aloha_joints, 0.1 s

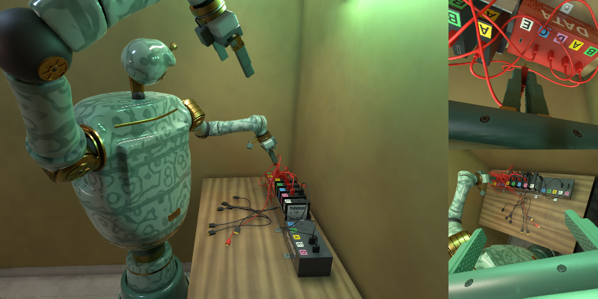R joints 145 25 -87 86 -65 89 -5, 367 21 691, 11 62 -78, 80 -52 -29, 110. L joints -40 51 53 118 86 -94 61, 303 586 219, 39 19 -90, -58 81 -8, 8. Torso joints 364. Base. Camera 645 -542 700, -46 82 -34, 88 48 -2
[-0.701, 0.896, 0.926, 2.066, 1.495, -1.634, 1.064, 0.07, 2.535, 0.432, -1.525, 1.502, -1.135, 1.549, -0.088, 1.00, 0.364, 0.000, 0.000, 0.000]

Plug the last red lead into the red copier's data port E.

[-0.587, 0.864, 0.778, 2.013, 1.241, -1.443, 0.925, 0.00, 2.535, 0.433, -1.524, 1.502, -1.135, 1.550, -0.088, 1.00, 0.364, 0.000, 0.000, 0.000]
